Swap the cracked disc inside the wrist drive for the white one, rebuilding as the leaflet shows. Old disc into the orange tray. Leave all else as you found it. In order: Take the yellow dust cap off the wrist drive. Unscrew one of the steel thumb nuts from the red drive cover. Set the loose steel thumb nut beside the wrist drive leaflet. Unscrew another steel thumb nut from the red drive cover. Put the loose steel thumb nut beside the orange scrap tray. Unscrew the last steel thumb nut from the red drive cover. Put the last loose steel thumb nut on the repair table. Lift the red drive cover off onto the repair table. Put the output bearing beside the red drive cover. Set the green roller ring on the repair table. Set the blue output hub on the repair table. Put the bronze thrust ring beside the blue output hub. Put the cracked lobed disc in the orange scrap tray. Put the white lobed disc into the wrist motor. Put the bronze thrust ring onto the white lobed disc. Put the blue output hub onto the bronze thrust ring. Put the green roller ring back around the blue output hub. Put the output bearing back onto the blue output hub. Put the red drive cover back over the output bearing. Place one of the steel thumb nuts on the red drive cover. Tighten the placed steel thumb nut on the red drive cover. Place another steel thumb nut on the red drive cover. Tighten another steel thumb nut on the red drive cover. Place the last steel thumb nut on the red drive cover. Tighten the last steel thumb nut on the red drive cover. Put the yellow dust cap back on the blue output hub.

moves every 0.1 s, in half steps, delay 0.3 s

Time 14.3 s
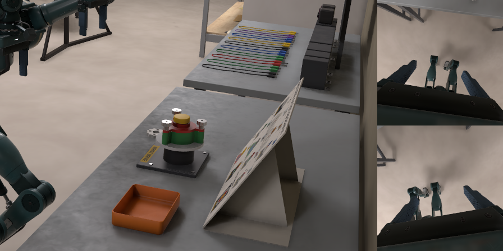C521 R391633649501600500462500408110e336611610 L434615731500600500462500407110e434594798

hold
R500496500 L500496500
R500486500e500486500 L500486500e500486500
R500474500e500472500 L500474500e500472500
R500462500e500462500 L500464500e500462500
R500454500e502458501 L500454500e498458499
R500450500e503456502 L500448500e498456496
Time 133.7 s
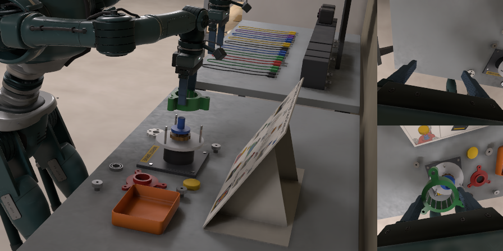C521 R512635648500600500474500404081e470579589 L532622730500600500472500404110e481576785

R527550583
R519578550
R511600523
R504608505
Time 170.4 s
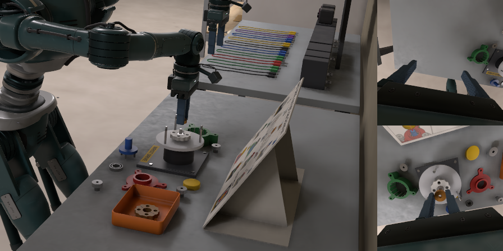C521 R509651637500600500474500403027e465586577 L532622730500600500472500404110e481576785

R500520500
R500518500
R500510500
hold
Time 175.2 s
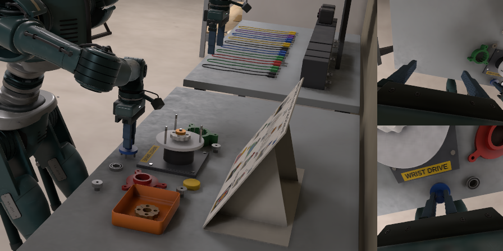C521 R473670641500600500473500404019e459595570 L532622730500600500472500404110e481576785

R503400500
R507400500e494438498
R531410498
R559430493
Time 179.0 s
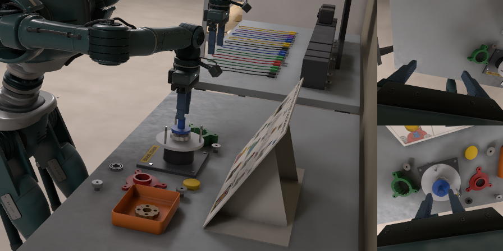C521 R509642639500600500473500404047e466581580 L532622730500600500472500404110e481576785

R532504594500500500500
R532512594
R529532584
R521560564
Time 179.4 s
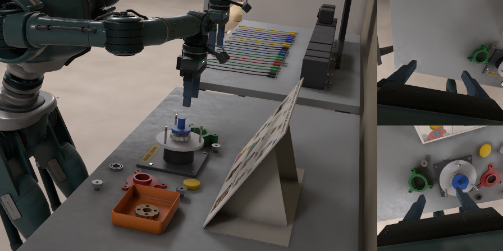C521 R515640658500600500474500403083e473582598 L532622730500600500472500404110e481576785

R515582538
R507590515
R503582502
R500562500
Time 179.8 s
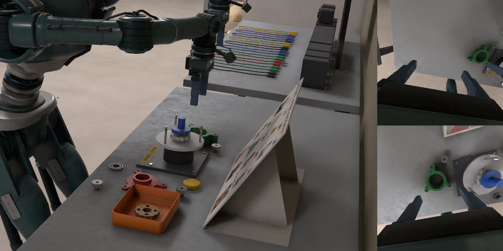C521 R521649674499600500474500404092e476589615 L532622730500600500472500404110e481576785

R500538500
R500516500
hold
hold
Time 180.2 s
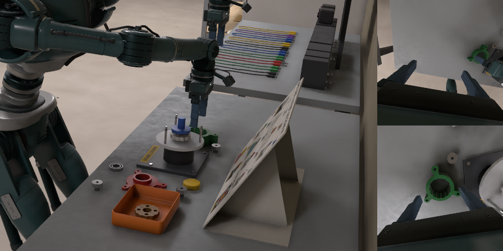C521 R521665675500600500474500403092e476596616 L532622730500600500472500404110e481576785

R501512498
R501526498
R500530500
R500528500
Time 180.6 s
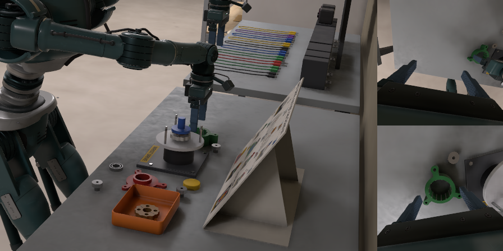C521 R521666675500600500474500403092e476597616 L532622730500600500472500404110e481576785

R500524500
R500520500
R500512500
hold
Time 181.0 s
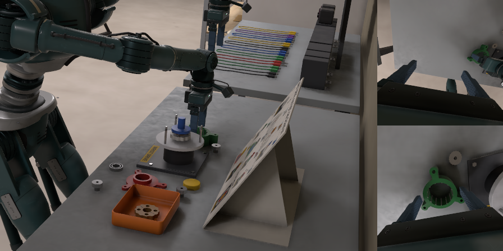C521 R521673675500600500474500403092e475600618 L532622730500600500472500404110e481576785

hold
R500500500500500500480
hold
hold
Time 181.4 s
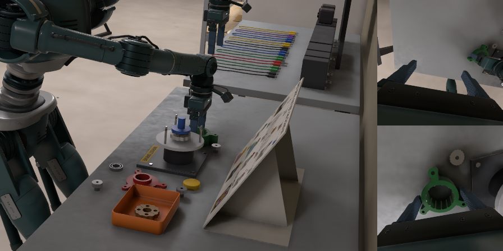C521 R521675675500600500474500403092e475601618 L532622730500600500472500404110e481576785

hold
hold
hold
R500480500
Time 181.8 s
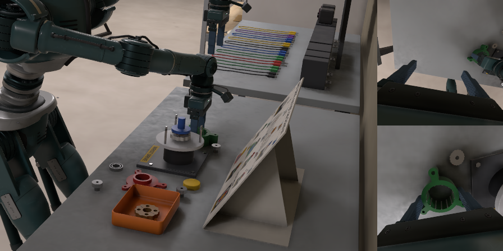C521 R521675675500600500474500403082e475601618 L532622730500600500472500404110e481576785

R500460500
R502434501
R500412500
R500400500
R498400499
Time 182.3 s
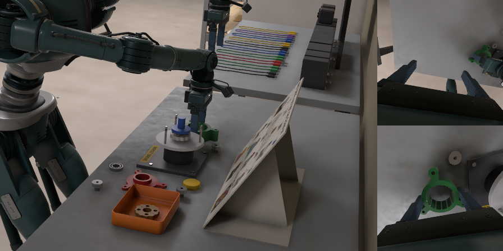C521 R521667675500600500474500403081e476597617 L532622730500600500472500404110e481576785

R495400487
R489410470
R482438443
R473466420
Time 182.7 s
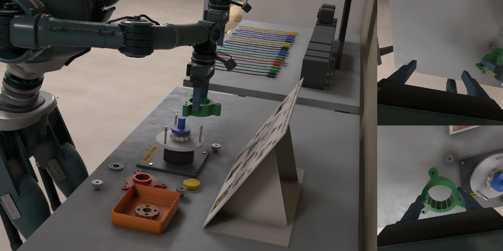C521 R521645674500600500474500403081e476585613 L532622730500600500472500404110e481576785

R469490409
R468502406
R469508409e466496412
R470508415
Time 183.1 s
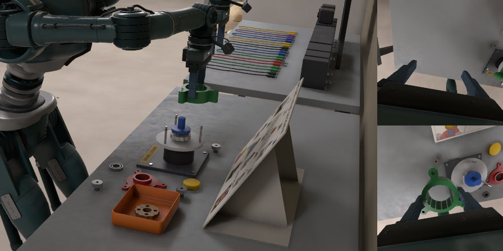C521 R516636658501600500474500404081e473580596 L532622730500600500472500404110e481576785

R475506431
R483504451
R493502475
hold
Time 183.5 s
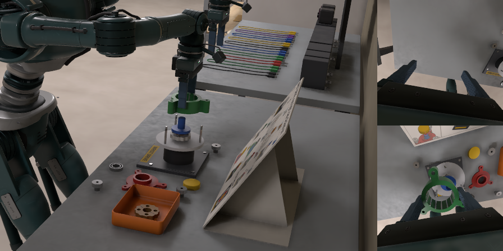C521 R510638640500600500474500403081e465580579 L532622730500600500472500404110e481576785

hold
hold
R500514500
R500530500
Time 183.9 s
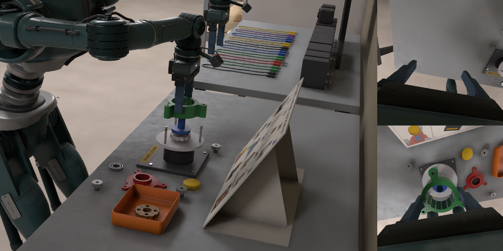C521 R509638637500600500474500404081e464580576 L532622730500600500472500404110e481576785

R499532502
R499524502
R500520500
R500518500
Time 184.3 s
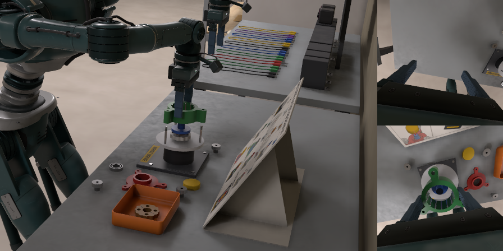C521 R509644637500600500474500404081e464583576 L532622730500600500472500404110e481576785

R500512500500496500500
R500506500
R500502500500504500500
R500504500501510498500
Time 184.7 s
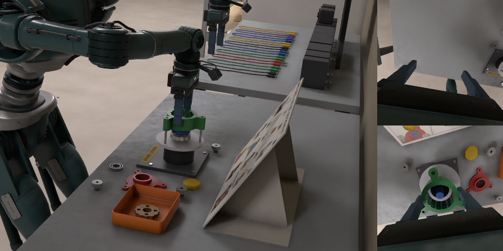C521 R509648637500600500475500403081e464585576 L532622730500600500472500404110e481576785

R500506500501504498500
R500504500500498500500
hold
hold
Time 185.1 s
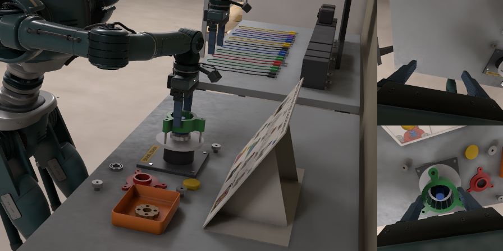C521 R509649637500600500473500404081e464586576 L532622730500600500472500404110e481576785

hold
R500510500
R500522500
R500526500
R500522500
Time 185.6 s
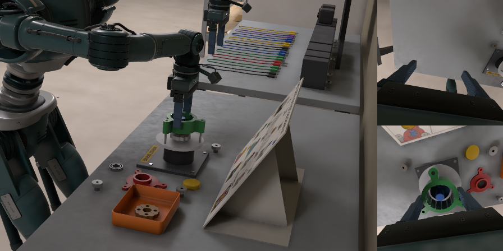C521 R509650637500600500473500404081e464586576 L532622730500600500472500404110e481576785

R500520500
R500516500
R500510500
hold
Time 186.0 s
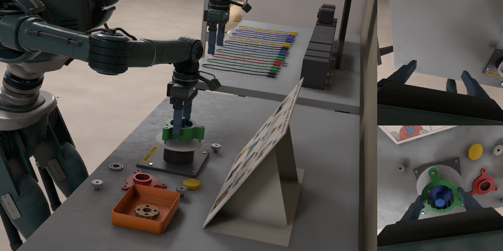C521 R509655637500600500473500404081e465589577 L532622730500600500472500404110e481576785

hold
R500502500500500500514
R500502500500500500511
hold
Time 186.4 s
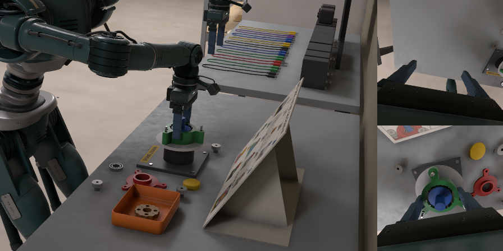C521 R509657637500600500473500404081e465590577 L532622730500600500472500404110e481576785

hold
R500490500
R500470500
R500450500
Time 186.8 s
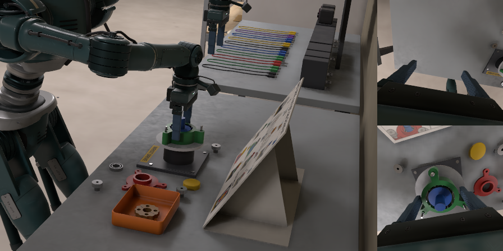C521 R509657637500600500473500404092e465590577 L532622730500600500472500404110e481576785

R497438500
R486438495500500500460
R466448486500500500460
R440468474500500500460e465474456
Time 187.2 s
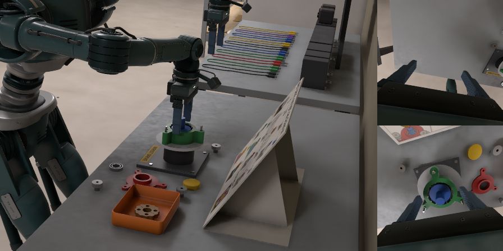C521 R509650637500600500473500404092e464585576 L532622730500600500472500404110e481576785

R419486465500498500468
R407498461
R401502459
R403508461
